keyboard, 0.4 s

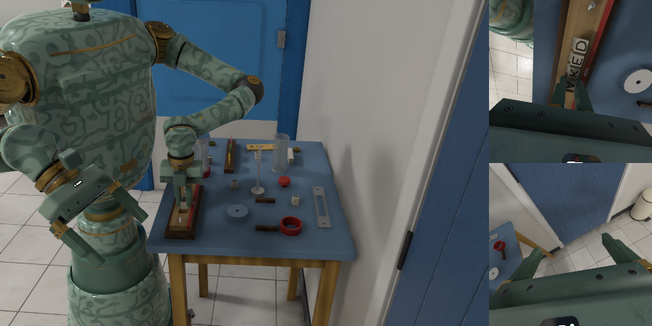R -194 450 514, 72 63 -28, -36 0 -93, 110. L -147 660 904, 1 100 -1, 100 -1 -2, 16. Base. Camera 717, 2 51 86, 100 -3 0

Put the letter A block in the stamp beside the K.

L> f6 x16
